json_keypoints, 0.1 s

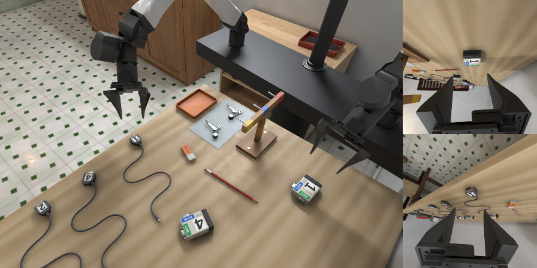R 607 -221 81, 44 53 -72, -79 61 -3, 62. L 328 262 88, 72 -6 -69, 0 100 -9, 75. Camera 835 342 636, -45 -49 -75, -74 67 0
{"right": {"points": [553.4, -285.5, 167.6, 639.0, -246.5, 82.6, 574.4, -196.1, 80.1]}, "left": {"points": [241.2, 269.0, 170.3, 327.9, 309.5, 83.7, 328.1, 214.9, 91.8]}}

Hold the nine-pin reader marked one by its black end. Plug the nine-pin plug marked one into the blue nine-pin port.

{"right": {"points": [565.1, -282.2, 149.2, 649.2, -240.6, 63.9, 585.2, -189.3, 65.2]}, "left": {"points": [240.6, 265.1, 157.1, 330.6, 310.9, 76.7, 331.9, 216.0, 80.3]}}
